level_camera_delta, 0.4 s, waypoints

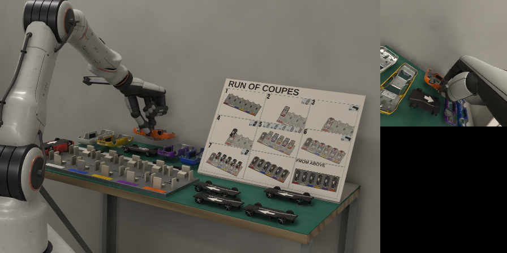R -109 429 1917, 28 96 6, 57 -21 79, 0, tips 21 56 176, 23 77 178, 9 61 102, -14 57 91, -30 55 82. Base. Camera 497, 1 21 98, 100 -5 0

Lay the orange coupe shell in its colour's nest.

R518472402501549507500t502512496i502487495m500500493r500501494l501501495 B500500500
